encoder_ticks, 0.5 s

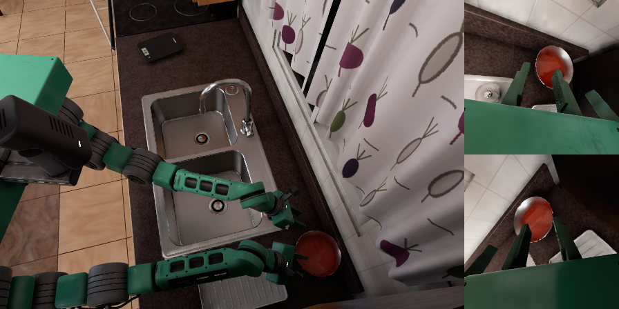R joints -14 24 56 19 155 61 16, 768 -76 1069, 73 6 -68, -17 -95 -27, 42. L joints -14 26 42 36 154 66 14, 767 73 1069, 73 -6 -68, 17 -95 27, 42. Torso joints 375. Base. Camera 552 -229 2057, -3 48 -88, 100 7 0
1892,2316,2681,2268,3816,2739,2231,42,1889,2338,2525,2455,3799,2802,2205,42,375,0,0,2048

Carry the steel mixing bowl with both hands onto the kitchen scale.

1892,2316,2688,2269,3813,2750,2226,42,1889,2341,2527,2461,3796,2814,2200,42,325,0,0,2048
